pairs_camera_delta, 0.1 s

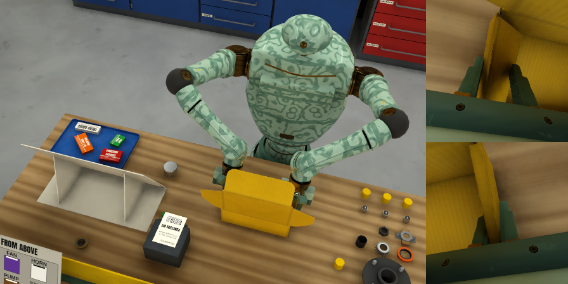R 46 210 1601, -13 90 42, -96 -22 16, 9. L 254 239 1539, -17 82 55, -95 -28 13, 38. Base. Camera 1359, 1 -67 -75

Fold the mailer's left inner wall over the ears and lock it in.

R: position x=-2 y=+7 z=+7 rotation rx=+0.1 ry=-0.7 rz=+0.1 grip=-2 | L: position x=+4 y=+9 z=+9 rotation rx=-4.1 ry=+1.4 rz=-2.7 grip=-10 | base forward=+0 left=+0 turn_left=+0.0
